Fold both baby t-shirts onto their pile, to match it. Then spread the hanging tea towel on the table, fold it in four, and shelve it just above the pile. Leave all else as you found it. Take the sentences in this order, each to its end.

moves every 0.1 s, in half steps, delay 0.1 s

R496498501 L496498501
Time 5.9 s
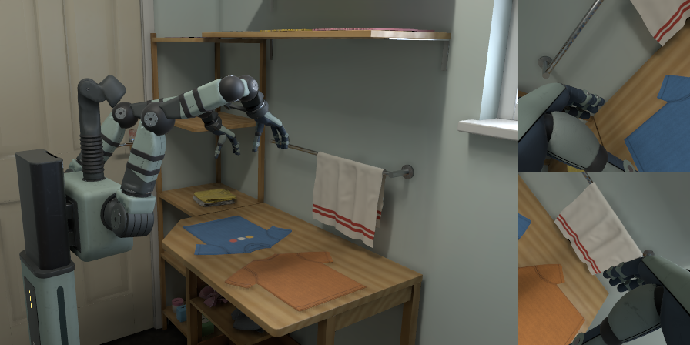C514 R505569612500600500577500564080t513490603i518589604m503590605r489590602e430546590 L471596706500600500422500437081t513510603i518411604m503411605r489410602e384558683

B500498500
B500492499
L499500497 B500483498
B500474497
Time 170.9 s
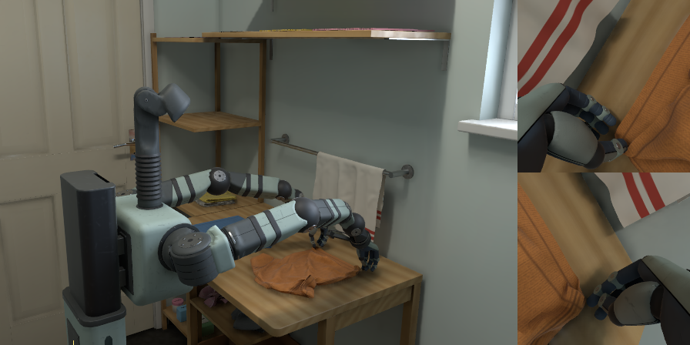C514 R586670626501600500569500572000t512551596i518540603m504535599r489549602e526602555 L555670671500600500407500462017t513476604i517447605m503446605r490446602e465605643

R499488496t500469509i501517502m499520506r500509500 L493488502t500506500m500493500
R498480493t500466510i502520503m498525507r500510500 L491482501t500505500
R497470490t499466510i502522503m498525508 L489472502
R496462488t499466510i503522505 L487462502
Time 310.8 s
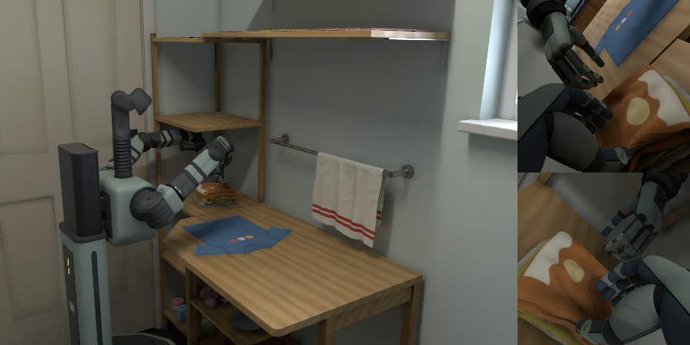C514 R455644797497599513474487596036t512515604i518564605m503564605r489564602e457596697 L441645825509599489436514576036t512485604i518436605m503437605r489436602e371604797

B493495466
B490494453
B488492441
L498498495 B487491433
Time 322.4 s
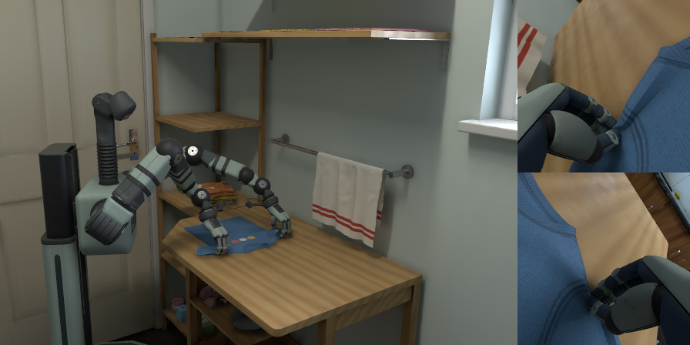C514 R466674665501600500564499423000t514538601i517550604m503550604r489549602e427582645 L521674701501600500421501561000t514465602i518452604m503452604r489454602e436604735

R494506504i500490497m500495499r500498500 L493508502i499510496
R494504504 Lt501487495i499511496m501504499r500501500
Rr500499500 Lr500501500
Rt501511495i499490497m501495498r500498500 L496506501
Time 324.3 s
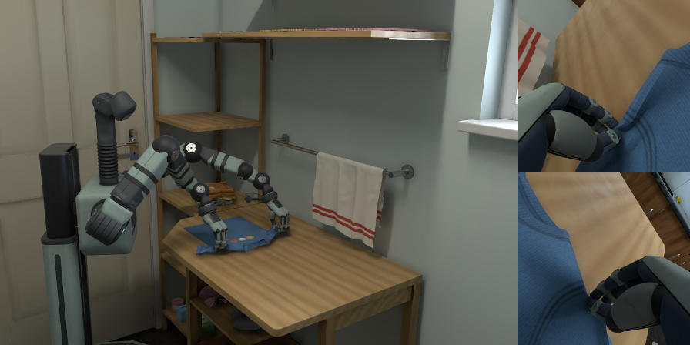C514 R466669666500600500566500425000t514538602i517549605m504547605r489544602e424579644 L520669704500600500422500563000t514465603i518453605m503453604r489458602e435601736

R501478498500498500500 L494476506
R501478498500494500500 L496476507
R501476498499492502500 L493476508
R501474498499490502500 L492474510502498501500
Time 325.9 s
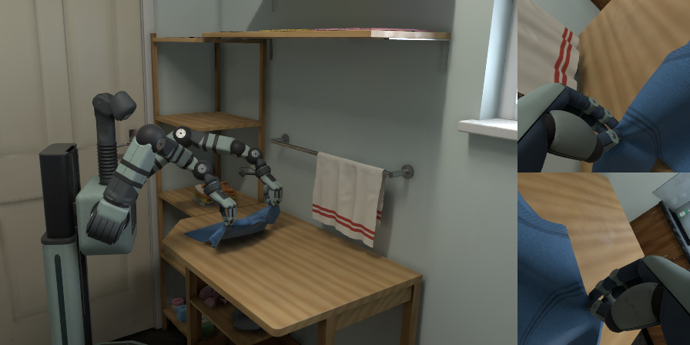C514 R473647664499600500587501451000t514538602i518549605m503546605r489543602e416568630 L514647717499600500418499557000t514465603i518453605m503454604r489458602e424588743

R517478493500482500500 L494476504500490500500
R518478491500482500500i498488495 L495476502500488500500
R520478492500482500500 L493476502500488500500
R522478493501482498500 L493478502500488500500
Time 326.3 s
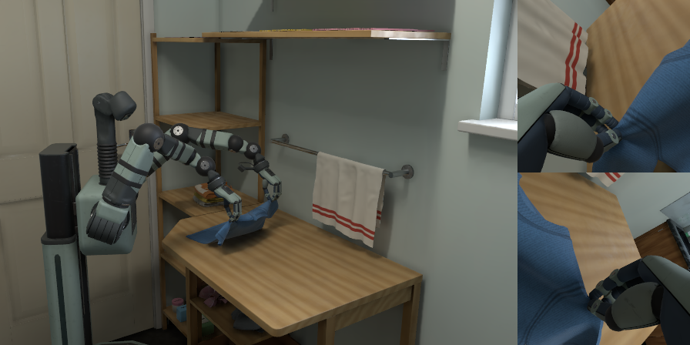C514 R477642663499600499593501463000t514538602i518549605m503547605r489543602e415567626 L513642718499600500414499550000t514465603i518453605m503454604r489458602e422585743

R522480493500482500500 L494478504501488498500
R524480491500482500500 L495478502501488498500
R526480492502482501500 L493478502500486500500
R527480490502482501500 L492480499500486500500
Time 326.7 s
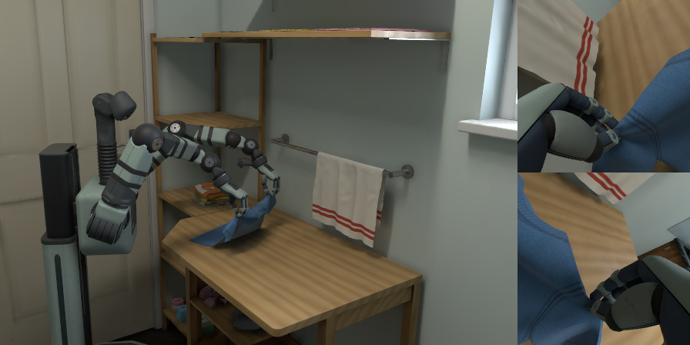C514 R483638662499600499597500476000t513538602i517549605m503547605r489543602e415566621 L512638719500600500409500542000t514465603i518453605m503453604r489458602e419582742

R527482490500482500500 L494480500502488501500
R527482490500482500500 L494480500502488501500
R529484491500484500500 L493482502500488500500
R531484490500484500500 L494482500500488500500
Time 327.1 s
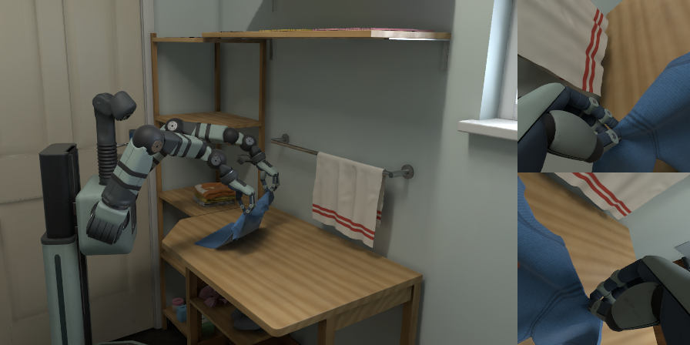C514 R489634660499600500599501489000t513538602i517549605m503547605r489543602e417566617 L511634720499600501406499533000t514465602i518453605m503453604r489458602e417580740

R531484490500484500500 L494482500500488500500
R529484489501484498500 L492484499500488500500
R529486489501484498500 L492486499501490498500
R529486491500484500500 L492486497501490498500
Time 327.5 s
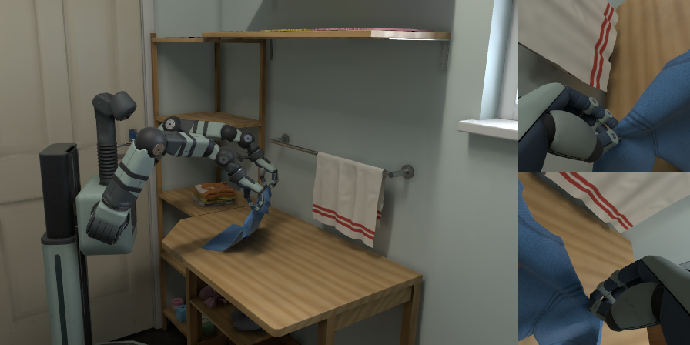C514 R495631659499600499600501500000t513538602i517549605m503547605r489543602e419567614 L510631720499600500403499526000t514465602i518453605m503453604r489458602e416578739

R530488491500486500500 L494486498500490500500
R530488491500486500500 L494488500500490500500
R529490489500486500500 L494488500500490500500
R529490491502486501500 L492488497500490500500
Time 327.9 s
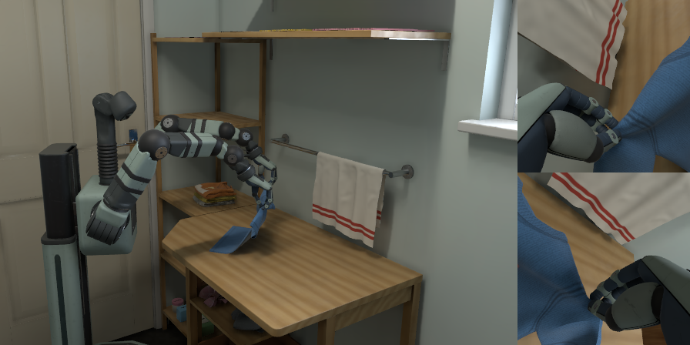C514 R503628657499600499599501512000t513538602i517549605m503547605r489543602e422569612 L509628720499600500402499518000t514465602i518453605m503453604r489458602e414576738

R529490491502488501500 L493490496502490501500
R527492490500488500500 L493492496502492501500
R526492492500488500500 L494492498500492500500
R523492493500490500500 L494492500500492500500
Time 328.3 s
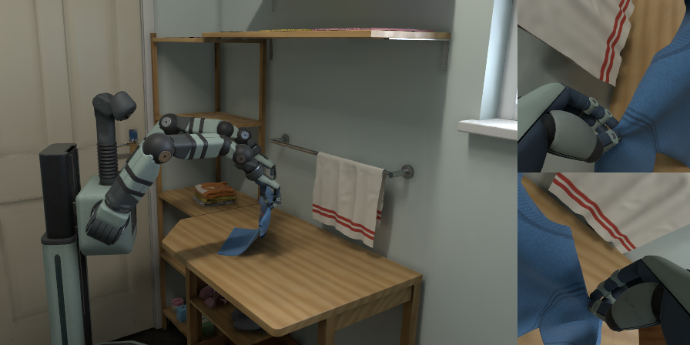C514 R509626655499600500598501522000t513538602i517549605m503547605r489543602e425571611 L508626719499600501401499511000t514465602i518453605m503453604r489458602e413574736

R522494493501490498500 L494492498500492500500
R520494492501490498500 L494494498500494500500
R520494492500492500500 L495494496500494500500
L494496498
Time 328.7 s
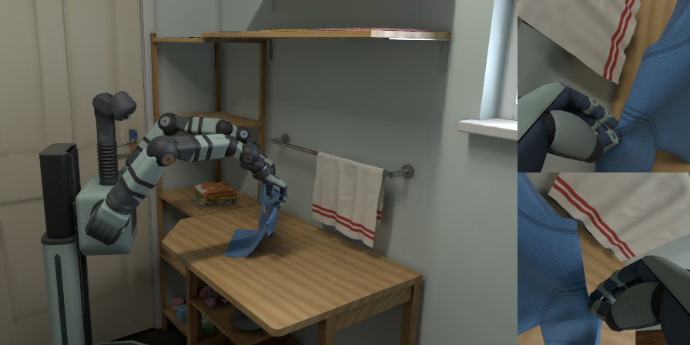C514 R514625653500600500596500529000t513538602i517549605m503547605r489543602e428573611 L507625719499600500400499506000t514465602i518453605m503453604r489458602e412574735

R503498499
hold
hold
hold
hold
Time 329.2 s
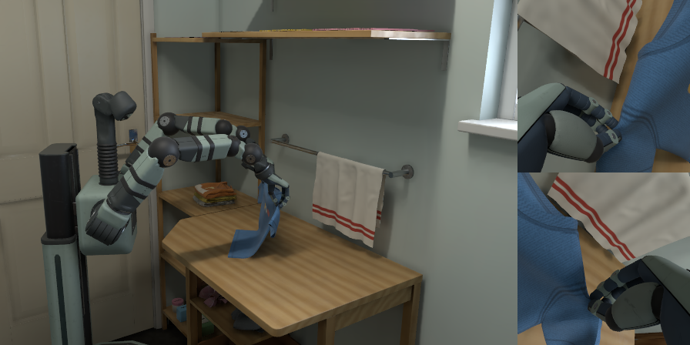C514 R515625653499600500596501530000t513538602i517549605m503547605r489543602e429574612 L507625719499600500400499505000t514465602i518453605m503453604r489458602e412573734

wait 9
R498494499 L498492499
R498482499e506488500 L498482499e507488504
R498466499e507470498 L498466499e506472506
R496454499e506460500 L497454501e506458502
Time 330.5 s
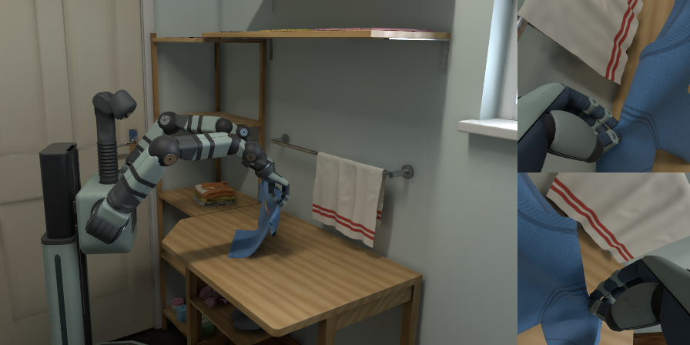C514 R516622653499600500596501530000t513538602i517549605m503547605r489543602e429573612 L507622719499600500400499505000t514465602i518453605m503453604r489458602e412572734

R496446501e502458505 L496446501e504456495
R498446499e502458507 L498446499e503458497
R498450499e502458505 L498450499e503458497
R498456499e503460503 L498456499e504458499
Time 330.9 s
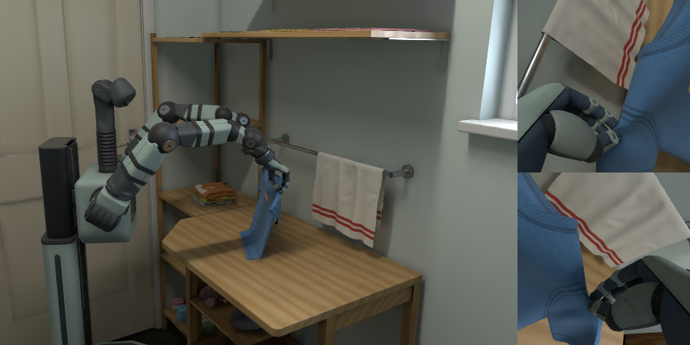C514 R515612653499600500596501530000t513538602i517549605m503547605r489543602e429564612 L507611719499600500400499505000t514465602i518453605m503453604r489458602e412563734

R498454499e503460503 L498454499e503458499
R496456499e504460501 L498456499e504460499
R496456499e504460501 L497456501e504460499
R498456499e504460501 L496456501e504460499
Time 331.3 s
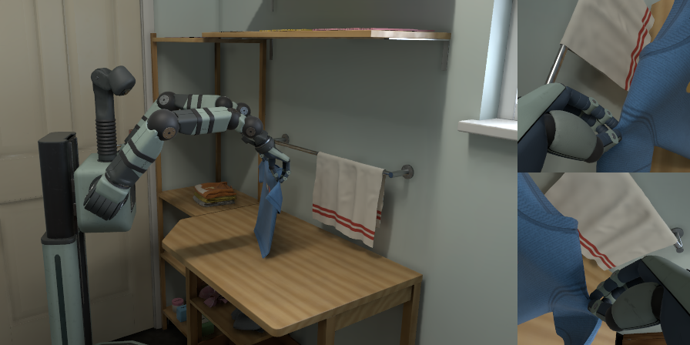C514 R515602653499600500596501530000t513538602i517549605m503547605r489543602e429554612 L507602719499600500400499505000t514465602i518453605m503453604r489458602e412553734

R498454499e505460504 L496454499e503460499
R498460499e506462502 L498458499e504460499
R496470499e507464498 L498470499e506464502
Re506480500 L497486501e506480502
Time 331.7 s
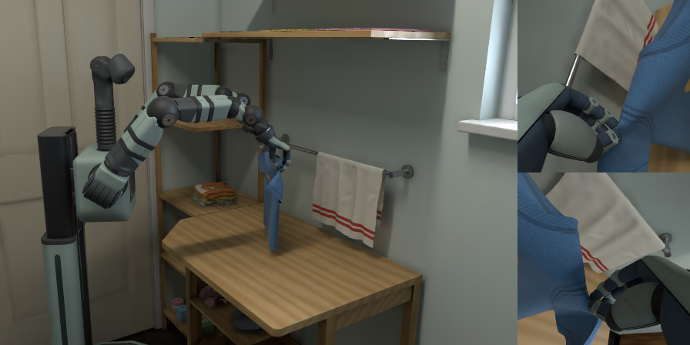C514 R515594653499600500596501530000t513538602i517549605m503547605r489543602e429545612 L507593719499600500400499505000t514465602i518453605m503453604r489458602e412544734

R498496499
hold
hold
L496496499501500498500
